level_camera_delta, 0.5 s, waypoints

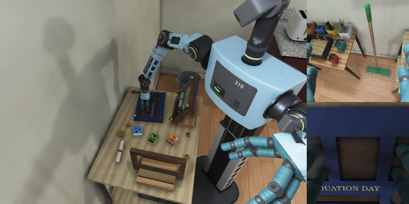R -75 1062 979, 0 100 -1, 11 1 99, 96, tips 19 -56 132, 19 57 133, -19 57 132, -19 -54 133. L 164 382 159, -80 58 -15, -2 24 97, 112, tips 19 66 131, 19 -66 131, -19 -66 131, -19 66 131. Base. Camera 1089, -2 73 68, 100 2 0

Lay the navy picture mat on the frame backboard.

R492467487500495505484t500511499i500494498m500490499r500506498 L500500501500500500500 B500500500
